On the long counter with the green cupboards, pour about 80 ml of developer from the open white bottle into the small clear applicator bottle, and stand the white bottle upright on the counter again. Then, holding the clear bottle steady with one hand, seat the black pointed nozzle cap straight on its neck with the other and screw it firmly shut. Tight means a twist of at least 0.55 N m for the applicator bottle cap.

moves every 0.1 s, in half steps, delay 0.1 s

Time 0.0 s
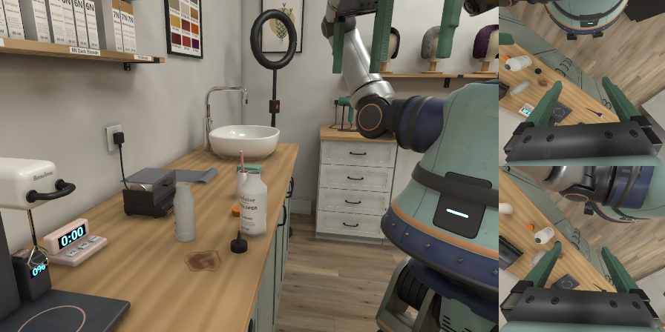C516 R558500413500600500555500416080e564469478 L561497366500600501554501416080e618460329

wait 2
R501500498498502499500
R503502495494504493500
R506504490491506490500
R507504486488508485500e482514509
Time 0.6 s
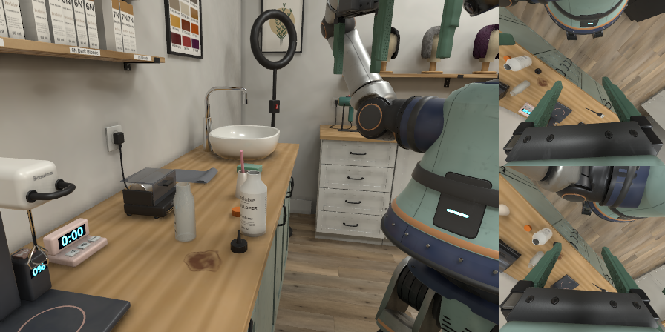C516 R558501412504600496553494415080e564470479 L561497366500600501554501416080e618460329

R510502483485510481500e474518511
R513500480481514476500e470524514
R515498478480516470500e471528516
R516494475478520464500e468532519
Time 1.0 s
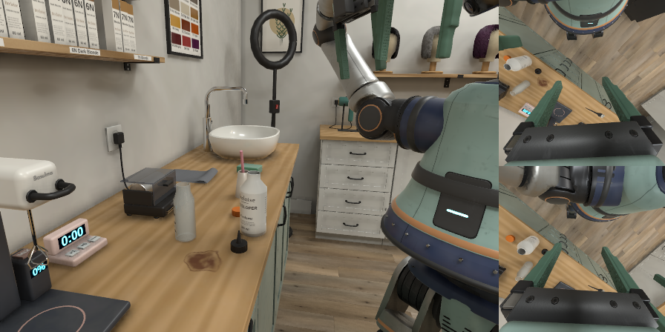C516 R561501408520596482542475413080e558475482 L561497366500600501554501416080e618460329

R517486471477522458500e466538521
R519478470475524453500e464544522
R518470473476528446500e463552524
R514460476478530438500e463558524
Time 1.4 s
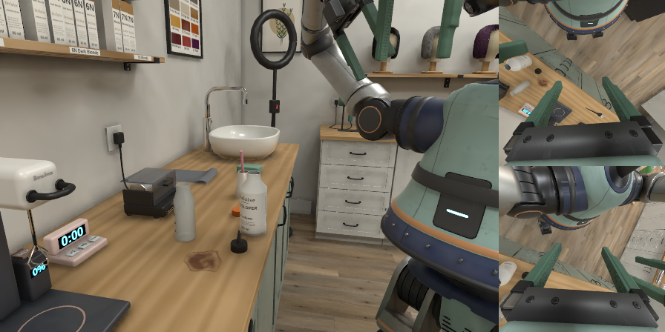C516 R565496402546579460512450414080e550484486 L561497366500600501554501416080e618460329

R507450478480530431500e465564523
R496438483483530424500e467570523
R485428489485528415500e471578524
R471422499487526408500e475584523
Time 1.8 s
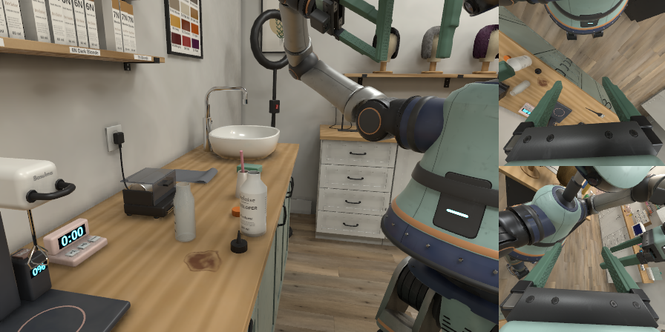C516 R564483398570538439462447424080e543499491 L561497366500600501554501416080e618460329

R451420509491522401500e481590521
R431420520494518394500e488594519
R409424532495512390500
R388434545493504382500
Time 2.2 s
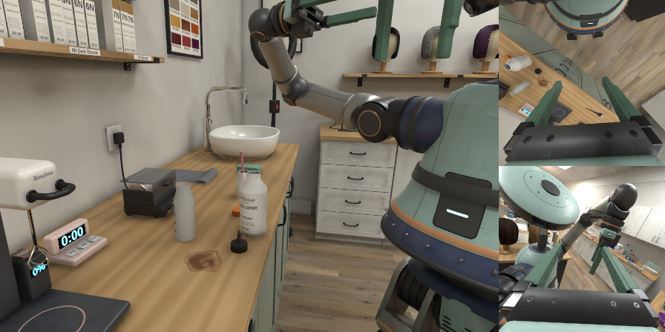C516 R550466402567478429426491433080e540519496 L561497366500600501554501416080e618460329

R368452556492496378500
R349476570489488377500e525604510
R336504579485482376500e537600507
R322538587479476369500e549600504
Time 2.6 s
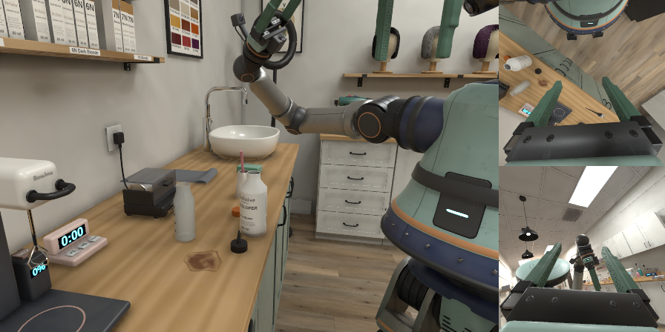C516 R517461417526427436451547426080e545541498 L561497366500600501554501416080e618460329

R312568563480480373500
R310592509496496389500
R329608459518510411500e499488504
R348630440533516419500e489470505
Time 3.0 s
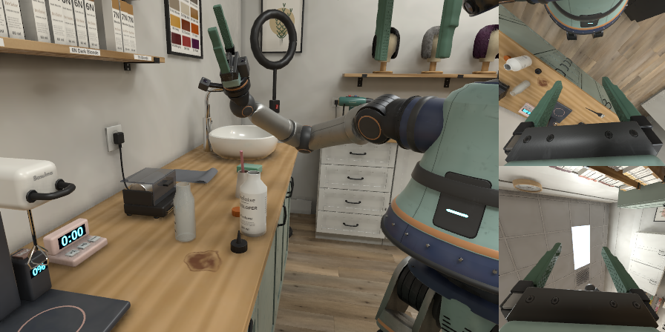C516 R478479421464429440503564423080e550549499 L561497366500600501554501416080e618460329

R372654442540516424500e486468503
R396678448547512424500
R427694457549508426500e486466502
R458700472552506427500e485472498
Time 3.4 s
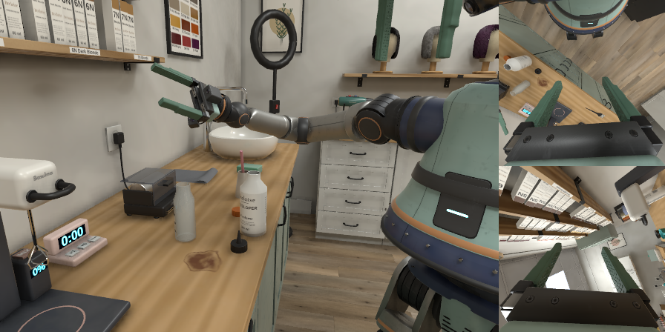C516 R455516410432481429538573443080e548543499 L561497366500600501554501416080e618460329

R483686490549504432500e484476496
R496642516538504439500e492482500
R496580542522510449500e495498497
R496532559512516458500e502508500
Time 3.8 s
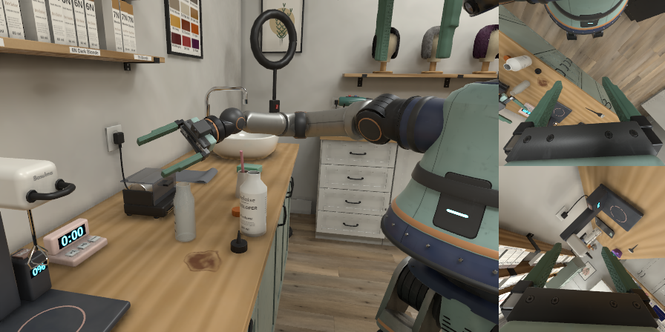C516 R452547412432531434567562460080e546540499 L561497366500600501554501416080e618460329

R498510566505518464500e504512499
R505504567503518464500e504514499
R513504561501516465500e501514498
R519506557500514467500e501512498
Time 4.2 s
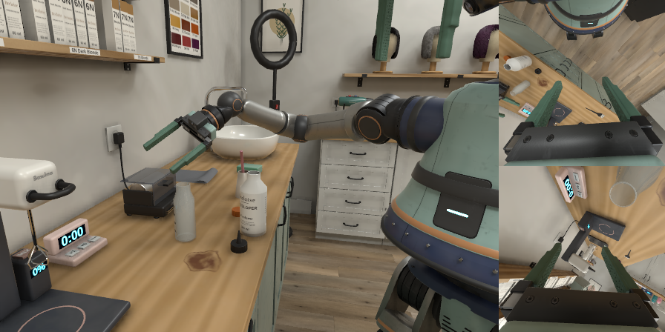C516 R453548426435551443576543452080e547543498 L561497366500600501554501416080e618460329

R524506554500512469500e504512499
R527504551500512469500e501510498
R532504545499510471500e501510498
R533504541497508474500e501510498
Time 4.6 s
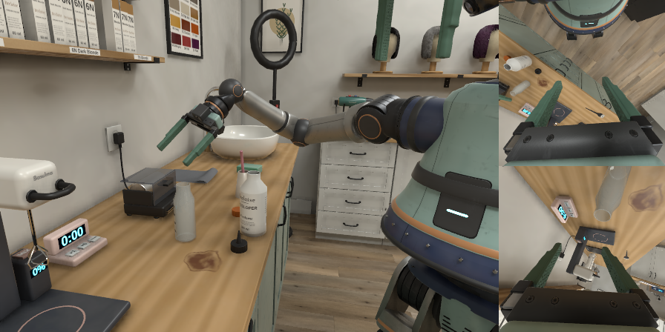C516 R459549437444564447580525445080e548546498 L561497366500600501554501416080e618460329

R532504537498506476500e501510498
R533502533498506478500e500506498
R532502529499504480500e500506498
R529504524499502482500e500506498
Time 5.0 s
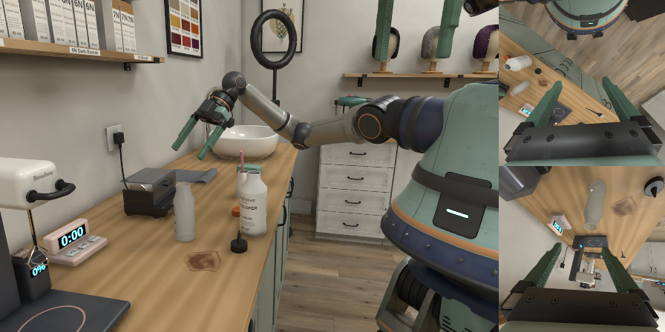C516 R467550444453572448580510441080e548549498 L561497366500600501554501416080e618460329

R524502521500502485500e500504498
R521500517499502488500e500504498
R518500514499502490500
R515502511500502492500
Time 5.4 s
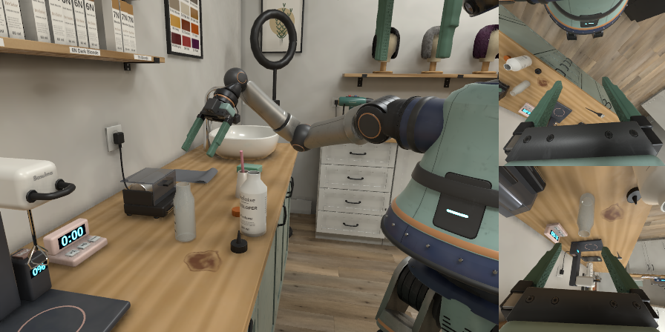C516 R471550448460576448580502440080e548550497 L561497366500600501554501416080e618460329

R510502508
R505500503500500498500
hold
hold
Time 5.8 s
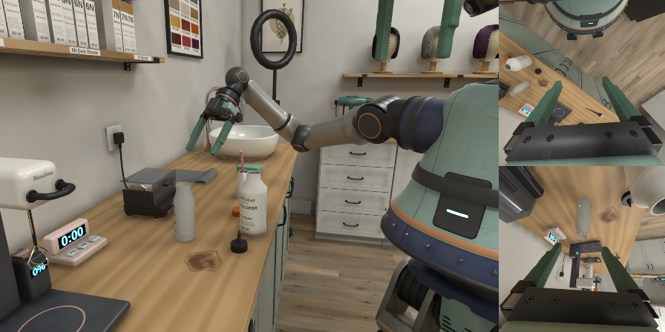C516 R473550449461576448580500440080e548550497 L561497366500600501554501416080e618460329

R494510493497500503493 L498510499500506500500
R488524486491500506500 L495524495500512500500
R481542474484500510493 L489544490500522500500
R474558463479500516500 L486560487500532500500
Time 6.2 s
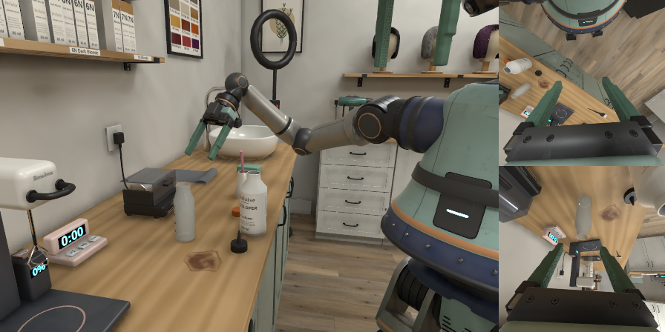C516 R470555446458571444580500440069e550555496 L560502365500600501547500412080e617461326

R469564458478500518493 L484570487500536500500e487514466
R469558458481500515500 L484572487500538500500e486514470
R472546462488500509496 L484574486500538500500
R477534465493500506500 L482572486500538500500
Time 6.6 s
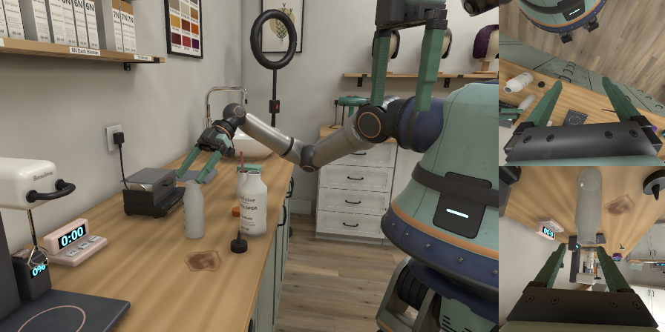C516 R464568437451558435580500440058e554566492 L556518362500600500520500402080e613465319

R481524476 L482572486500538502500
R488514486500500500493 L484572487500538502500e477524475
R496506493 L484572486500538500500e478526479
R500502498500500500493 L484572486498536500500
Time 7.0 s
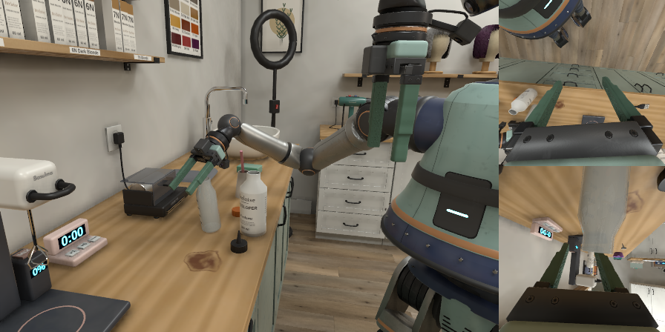C516 R461571433451557434580500440051e553567490 L553534359500600501491501400080e608471313

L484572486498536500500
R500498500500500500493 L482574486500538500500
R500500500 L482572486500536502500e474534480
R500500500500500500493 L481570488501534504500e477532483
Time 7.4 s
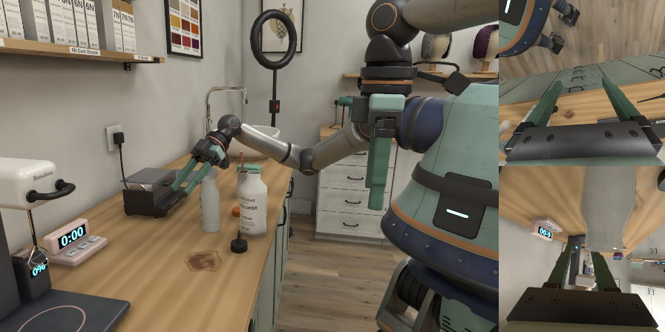C516 R461571433451557435580500440037e553567490 L549550355500600500464500407080e602478308

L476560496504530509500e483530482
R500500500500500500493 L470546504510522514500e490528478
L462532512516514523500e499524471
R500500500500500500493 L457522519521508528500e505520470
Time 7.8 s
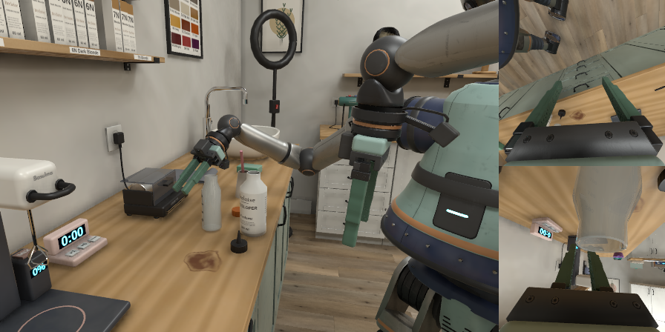C516 R461571433451557434580500440023e553567490 L543561356490599508448501414080e599485303

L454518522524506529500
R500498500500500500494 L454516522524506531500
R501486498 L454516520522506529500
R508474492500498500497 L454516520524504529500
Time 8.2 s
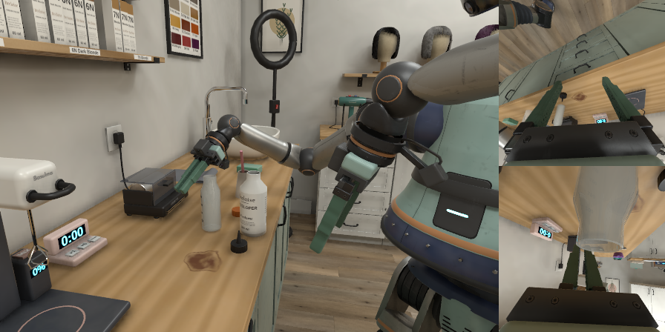C516 R461570433451557434580500440009e553567490 L533565361469592525444504418080e600490297

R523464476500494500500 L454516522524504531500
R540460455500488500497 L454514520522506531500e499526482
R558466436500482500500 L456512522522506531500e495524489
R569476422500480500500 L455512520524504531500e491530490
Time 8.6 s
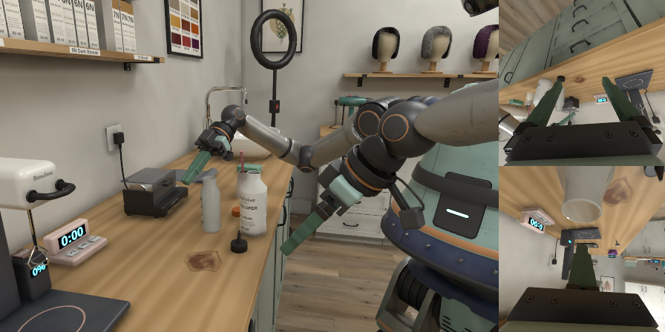C516 R470562424456557431585500447000e551565491 L523568365451577541439504420080e599496293

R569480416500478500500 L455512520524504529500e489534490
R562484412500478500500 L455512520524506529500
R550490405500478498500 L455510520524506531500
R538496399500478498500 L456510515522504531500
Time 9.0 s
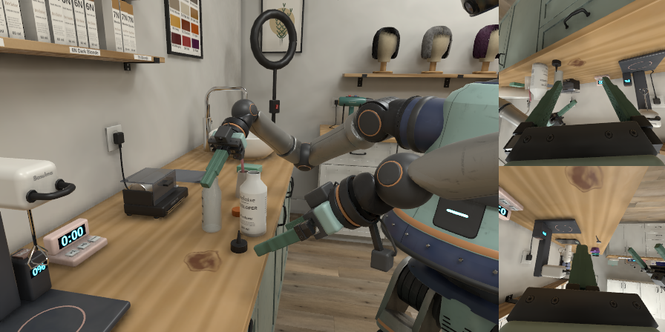C516 R483559405468558425592500461000e547562490 L514571370439556556435504424080e597510289

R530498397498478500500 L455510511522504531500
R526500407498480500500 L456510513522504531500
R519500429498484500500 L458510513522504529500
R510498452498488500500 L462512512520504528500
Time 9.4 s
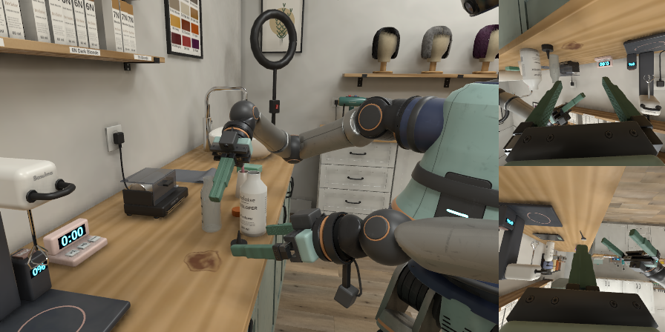C516 R489559385479558421597500475000e537556486 L505574373431531566432502427080e597537287

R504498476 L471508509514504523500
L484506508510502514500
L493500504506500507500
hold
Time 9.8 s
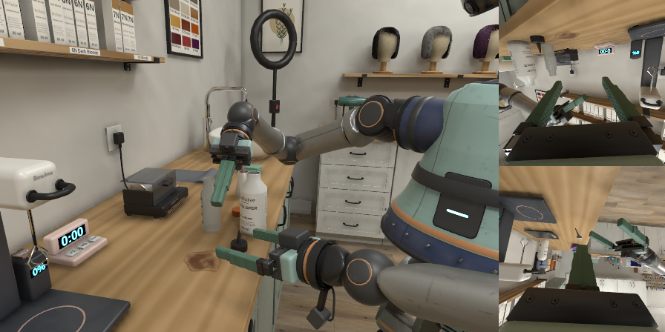C516 R490559382481557420597500477000e536557484 L501575375430517569430500429080e597548290

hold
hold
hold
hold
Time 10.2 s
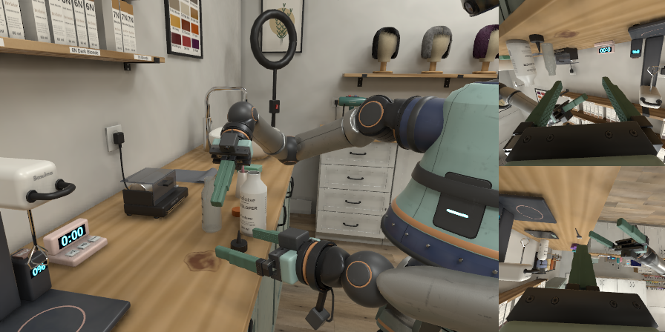C516 R489559382481557420597500477000e536557484 L501575375429517569430500428080e597548290

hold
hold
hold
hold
